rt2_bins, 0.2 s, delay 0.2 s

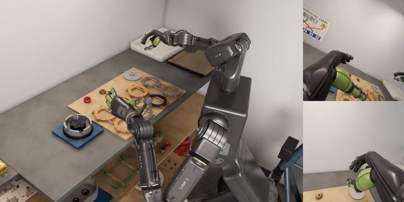R 473 -374 297, 68 15 -72, 59 -70 41, 25, tips 15 27 124, 24 67 125, 6 67 125, -10 40 66, -22 39 60. L 407 107 304, 16 -96 -24, -97 -10 -24, 96, tips 15 12 123, 21 -106 124, 4 -106 125, -13 -107 122, -28 -104 102. Base. Camera 48 1195 1107, 18 -79 -58, -96 -28 9

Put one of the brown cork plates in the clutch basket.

0 135 129 113 113 138 137 187 128 128 128 128 128 128 128 128 128 128 128 128 128 128 128 128 128 128 128 128 128 0 128 128 128 128 128 128 128 128 128 128 128 128 128 128 128 128 128 128
